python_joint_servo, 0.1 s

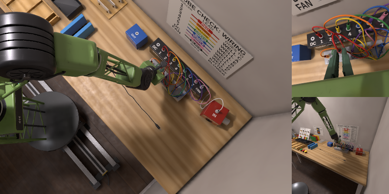R joints 0 44 113 111 22 -141, 918 90 135, 50 36 -79, 58 -82 0, 10. Torso joints 740. Camera 826 -223 1188, -1 17 -99, 99 -14 -3
arm.servo_j([-0.005, 0.761, 1.964, 1.938, 0.389, -2.469])
arm.gripper.move(0.010)
torso.move(0.740)

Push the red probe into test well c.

arm.servo_j([-0.004, 0.792, 1.970, 2.019, 0.404, -2.558])
arm.gripper.move(0.000)
